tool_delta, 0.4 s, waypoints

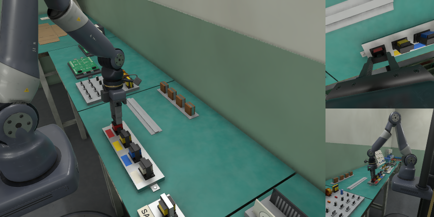R -196 544 722, -5 99 -16, 50 -12 -86, 41. Base. Camera 618, -3 58 82, 100 5 0

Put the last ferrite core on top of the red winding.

R497502509513513500491 B500500500
